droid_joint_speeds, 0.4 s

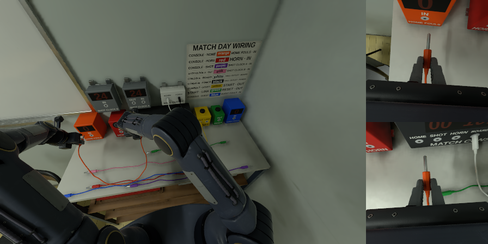R joints -53 63 -19 71 -21 44 55, 547 149 135, 42 0 -91, 0 -100 0, 13. L joints 17 32 -20 84 13 35 -44, 549 477 130, 42 0 -91, 0 -100 0, 14. Torso joints 571. Base. Camera 53 -10 726, 68 -11 -72, -16 -99 0

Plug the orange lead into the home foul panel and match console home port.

[0.18, 0.43, 0.03, -0.44, 0.02, -0.04, -0.04, 1.00, 0.16, 0.40, 0.11, -0.33, 0.09, -0.08, -0.07, 1.00, 0.000, 0.000, 0.000, 0.000]
